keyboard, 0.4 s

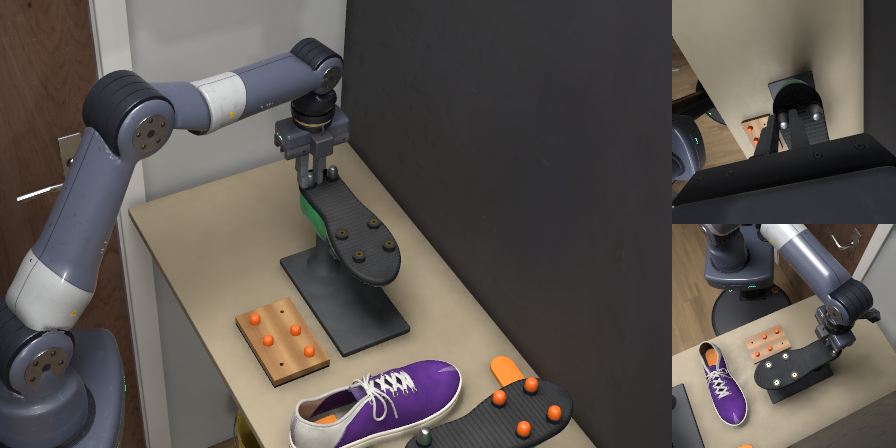R 11 1233 1371, 0 100 0, 88 0 47, 17. Camera 1442, 3 70 72, 100 -4 0

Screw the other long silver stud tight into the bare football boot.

> f1 s1 e51 x17
